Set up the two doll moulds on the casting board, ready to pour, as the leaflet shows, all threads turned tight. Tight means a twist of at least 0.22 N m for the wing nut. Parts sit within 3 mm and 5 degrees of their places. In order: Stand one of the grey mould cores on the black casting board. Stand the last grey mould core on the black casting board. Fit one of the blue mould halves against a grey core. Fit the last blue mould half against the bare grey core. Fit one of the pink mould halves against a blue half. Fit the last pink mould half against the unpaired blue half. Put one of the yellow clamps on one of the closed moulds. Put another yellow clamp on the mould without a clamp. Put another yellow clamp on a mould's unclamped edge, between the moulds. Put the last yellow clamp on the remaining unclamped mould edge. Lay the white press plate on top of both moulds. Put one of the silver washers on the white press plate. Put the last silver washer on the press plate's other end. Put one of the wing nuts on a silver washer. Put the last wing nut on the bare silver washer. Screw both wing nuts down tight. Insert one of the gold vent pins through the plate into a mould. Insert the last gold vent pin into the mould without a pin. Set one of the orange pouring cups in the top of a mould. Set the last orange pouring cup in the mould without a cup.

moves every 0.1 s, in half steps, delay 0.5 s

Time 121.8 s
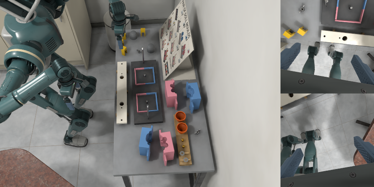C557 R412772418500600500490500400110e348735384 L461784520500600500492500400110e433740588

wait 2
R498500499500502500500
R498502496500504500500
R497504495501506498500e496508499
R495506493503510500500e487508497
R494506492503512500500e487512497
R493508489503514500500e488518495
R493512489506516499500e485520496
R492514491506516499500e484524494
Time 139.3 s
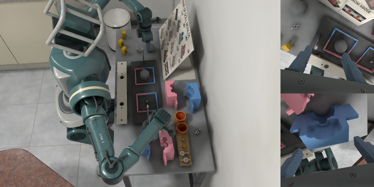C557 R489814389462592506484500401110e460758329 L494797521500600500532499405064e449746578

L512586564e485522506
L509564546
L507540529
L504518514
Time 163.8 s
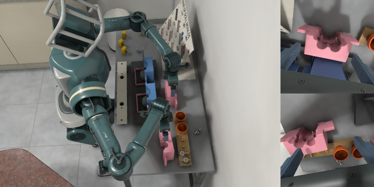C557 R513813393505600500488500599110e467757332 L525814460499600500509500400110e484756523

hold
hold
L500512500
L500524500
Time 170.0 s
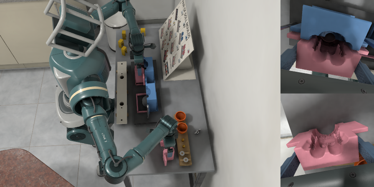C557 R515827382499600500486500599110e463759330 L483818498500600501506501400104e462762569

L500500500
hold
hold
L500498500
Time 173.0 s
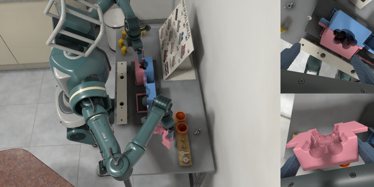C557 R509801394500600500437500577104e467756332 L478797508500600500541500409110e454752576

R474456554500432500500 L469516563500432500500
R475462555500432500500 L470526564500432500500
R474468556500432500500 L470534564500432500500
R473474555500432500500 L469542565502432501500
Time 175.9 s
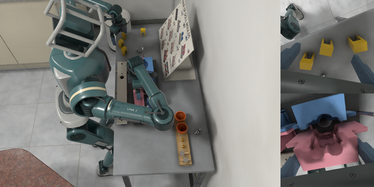C557 R482808451500600500506500400104e509756381 L451829565500600500554500584110e381757587

R510532500 L498504499
R507524501 L500504500
R504516501 L500504500
R503510500 L500506500
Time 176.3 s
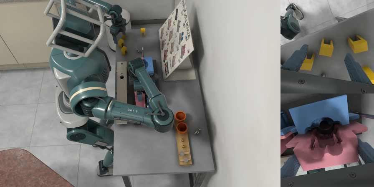C557 R483813451500600500506500400104e509758381 L451829565500600500554500584074e382757587

R500510500 L500508500
R500508500 L500514500
R500504500 L500522500
L500528500
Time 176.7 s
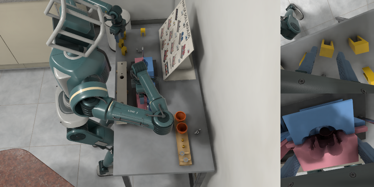C557 R486819451500600500506500400104e509762380 L451830565500600500554500584041e382757587

L500530500
L500518500
R500500500
L500500500
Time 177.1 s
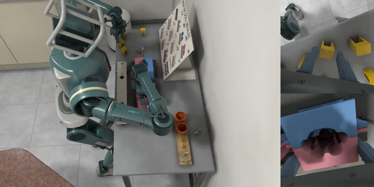C557 R486822451500600499506499400104e509764380 L451832565500600500554500584041e382757587

hold
R500498500
hold
hold
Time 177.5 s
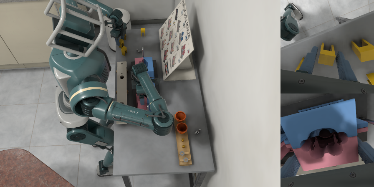C557 R486822451500600499506499400104e509764380 L451837565500600500554500584041e384758588

hold
R500500500500500500510 L500500500500500500460
hold
hold
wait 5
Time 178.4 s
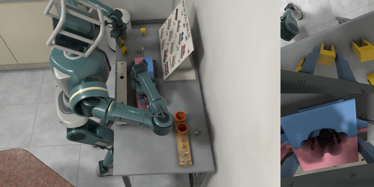C557 R486822451500600499506499400110e509764380 L451837565500600500554500584032e384758588

R500484500 L500484500
R500464500 L500462500
R500430497 L501428498
R502402494 L505404491500502500500
R510392482500502503500 L518402460500510500500
R522406464502504504500 L530416426500520500500
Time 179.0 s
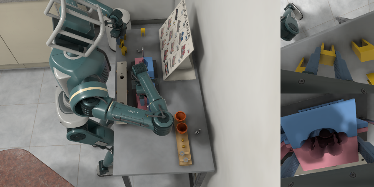C557 R486822451500600499506499400110e509764380 L451837565500600500554500584028e384758588

R542458434502510507500 L540432401500528500500
R557512409502514510500 L544442394500530500500
R566542396501514514500e431532386 L545448389499532502500
R566544396503514513500e426524398 L546452388499532502500e654486495
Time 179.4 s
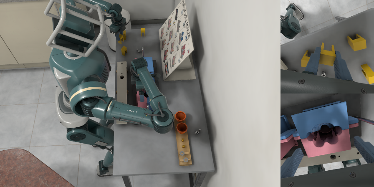C557 R486808451500600500506500400110e509757379 L452824564501600500555500584028e381757587

R566544399501516511500e428520417 L546458388500532500500e661476478
R564544397501516511500e436518436 L548464386500532500500e660476461
R567542397501514511500e443512450 L549472382500532500500e655478444
R566542399501514511500 L549482382497532500500e641482430
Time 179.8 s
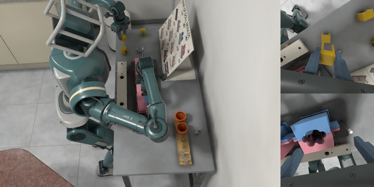C557 R494798439495600502499502400110e502754363 L459809546501600500568499573028e399758591

R566544399501514511500 L547490381498534499500e630482415
R566544399500514513500 L548498379498534499500
R567542397500516513500 L548506379500534500500
R563544402500514510500 L549512382499534502500
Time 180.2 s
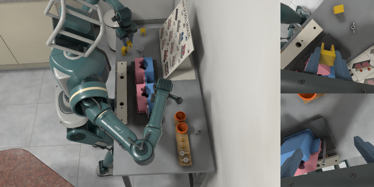C557 R507807417486599504488503401110e487759345 L469799523500600501583499555028e432754587

R556556414500512510500 L546516388498532499500
R545568433499510507500 L543518398498528499500
R526564462499506504500 L532522427498520499500
R511548486 L519526461498512499500
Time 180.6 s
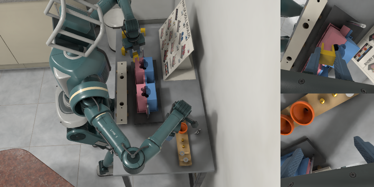C557 R521817395477597507478502402110e479761339 L479797498500600501594499534028e460750570

R502524501 L507518488
R500508503
hold
hold
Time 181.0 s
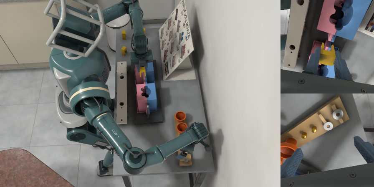C557 R532828377471595510469500405110e481764340 L489799475500600501599500512028e476751548

L499506502
L499514502
L499526502
L500534500500502500500
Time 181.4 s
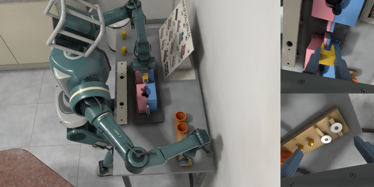C557 R534835375470595509468499405110e482766342 L491803470500600500600500507028e479753543

L500532500
L500524500
L500524500
L500526500
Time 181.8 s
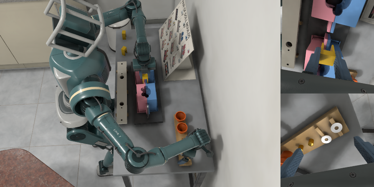C557 R534834375471595509468499405110e482766341 L491806470500600500600500507028e479754544

L500530500
L500534500
L500530500
L501524498
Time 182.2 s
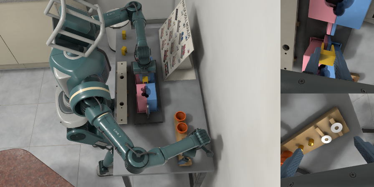C557 R534834375471595509468499405110e482766341 L491811470500600500600500506028e479757544

L500516500
L500510500
hold
hold
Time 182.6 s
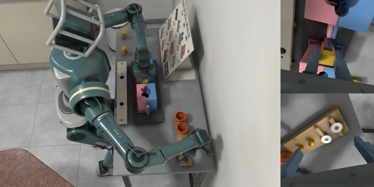C557 R534834375471595509468499405110e482766341 L491818470500600500600500506028e479760544

L500504500500500500513
hold
L500502500
L500496500
L500484500
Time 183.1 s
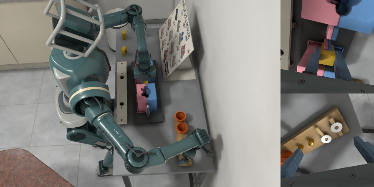C557 R534834375471595509468499405110e482766342 L491820470500600500600500506028e479762544

L500468503
L499442520
L498422543
L499430577
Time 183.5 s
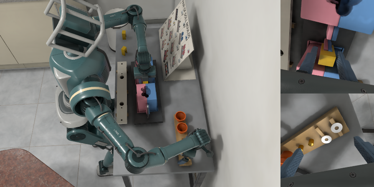C557 R534834375471595509468499405110e482766341 L491820470500600500600500506041e479762544

L499452605500502500500
L497464622
L498466625502504501500
L499472624e413488589
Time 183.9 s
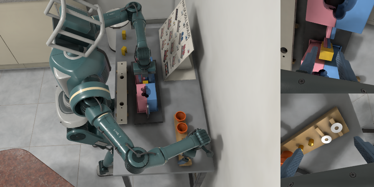C557 R534834375471595509468500405110e482766341 L491811473501600500600499506041e478759545

L498480625
L496492627502502501500
L496502627
L499516627500502500500
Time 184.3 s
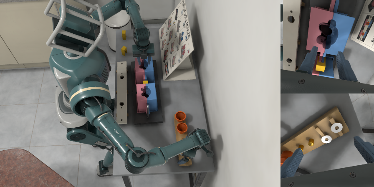C557 R534834375471595509468499405110e482766341 L490801495501600500600499505041e467754563

L499528624500502500500
L497538622
L497546620502502501500
L498556615502504501500
